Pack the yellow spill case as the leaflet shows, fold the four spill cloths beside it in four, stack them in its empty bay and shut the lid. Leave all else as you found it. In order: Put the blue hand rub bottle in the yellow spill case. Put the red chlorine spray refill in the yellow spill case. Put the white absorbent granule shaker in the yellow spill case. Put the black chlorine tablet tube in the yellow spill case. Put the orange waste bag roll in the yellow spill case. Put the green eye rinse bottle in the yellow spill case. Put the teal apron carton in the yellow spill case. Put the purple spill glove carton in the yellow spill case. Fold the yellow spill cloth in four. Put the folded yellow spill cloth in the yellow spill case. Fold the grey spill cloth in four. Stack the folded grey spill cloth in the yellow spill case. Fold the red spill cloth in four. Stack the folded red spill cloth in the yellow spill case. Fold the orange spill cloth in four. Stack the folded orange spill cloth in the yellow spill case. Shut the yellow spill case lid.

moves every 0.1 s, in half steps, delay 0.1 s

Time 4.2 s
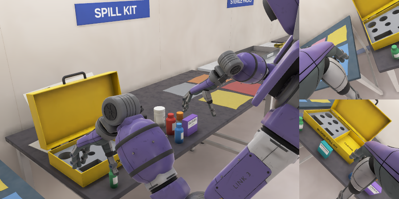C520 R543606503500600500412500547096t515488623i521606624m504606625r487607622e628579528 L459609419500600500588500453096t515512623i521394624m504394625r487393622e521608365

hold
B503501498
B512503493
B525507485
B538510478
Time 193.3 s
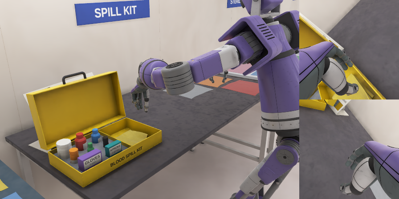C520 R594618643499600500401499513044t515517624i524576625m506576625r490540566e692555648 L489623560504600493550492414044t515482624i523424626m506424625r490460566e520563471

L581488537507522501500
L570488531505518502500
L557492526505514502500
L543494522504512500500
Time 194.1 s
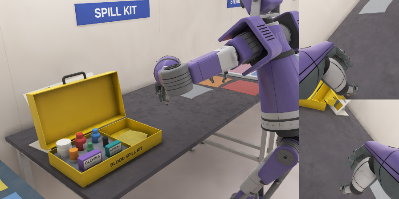C520 R594618643499600500401499513044t515517624i524576625m506576625r490540566e692555649 L514619572500600500530500405044t515482624i523424626m506424625r490460566e519565474

hold
hold
hold
B500497500
B501493500
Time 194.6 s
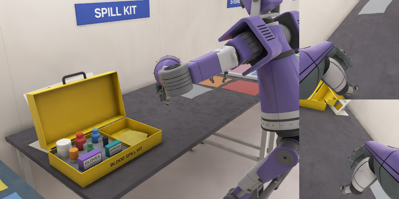C520 R594618643499600500401499513044t515517624i524576625m506576625r490540566e692555649 L514619572500600500530500405044t515482624i523424626m506424625r490460566e519565474

B501490500
B502486500
B502483500
B502479501
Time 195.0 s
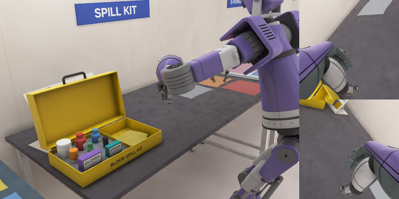C520 R597618647499600500401499513044t515517624i524576625m506576625r490540566e694555652 L517619576500600500530500405044t515482624i523424626m506424625r490460566e521565477

B502476501
B503474500
L500500500 B503471500
B503469500
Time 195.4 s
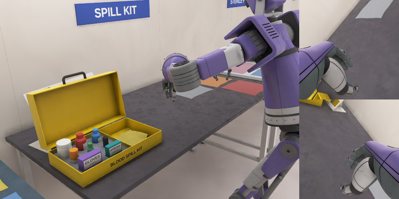C520 R603618655499600500401499513044t515517624i524576625m506576625r490540566e700555660 L523619584500600500530500405044t515482624i523424626m506424625r490460566e527565484

B504467501
B504465501
B504463501
B504461500
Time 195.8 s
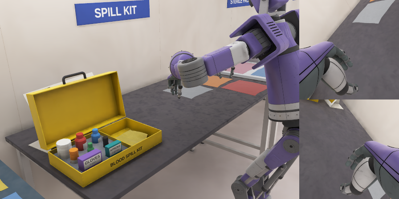C520 R611618667499600500401499513044t515517624i524576625m506576625r490540566e707555671 L531619595500600500530500405044t515482624i523424626m506424625r490460566e535565495

B504461500
B504460500
B504459501
B504460501
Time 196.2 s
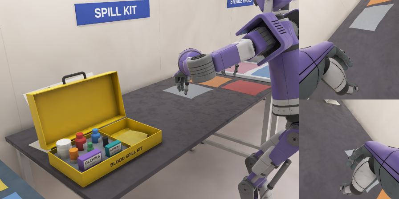C520 R621618680499600500401499513044t515517624i524576625m506576625r490540566e717555684 L541619608500600500530500405044t515482624i523424626m506424625r490460566e545565509

B504460501
B504461500
B504462500
B504463500
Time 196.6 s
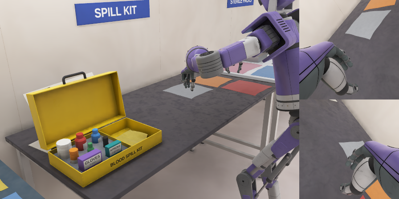C520 R631618694499600500401499513044t515517624i524576625m506576625r490540566e727555698 L551619622500600500530500405044t515482624i523424626m506424625r490460566e556565522

B504464501
B504466501
B504468500
B503471500
